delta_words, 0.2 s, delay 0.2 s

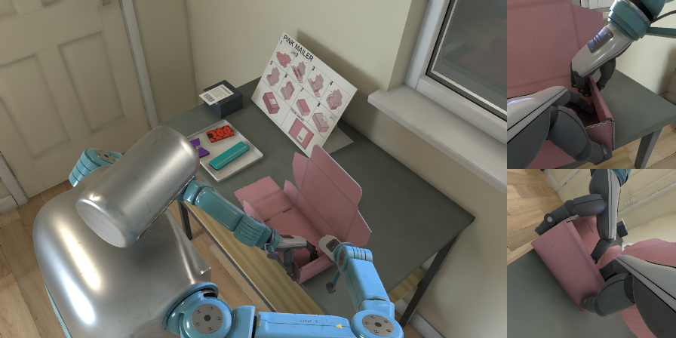R 230 1135 685, 28 94 20, -52 -2 85, 5, tips 15 39 124, 21 59 125, 4 60 125. L 139 1148 655, 33 85 -42, -78 0 -62, 65, tips 15 -10 125, 21 -89 125, 3 -90 127. Base. Camera 1173, 0 74 67, 100 0 0

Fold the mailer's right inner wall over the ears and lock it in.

R right 0 close 5t503525489i499484494m500491496 L left 13 up 16 away 15 cw 2 tipleft 1 open 1t500502500i500499500m500499500 B500500500
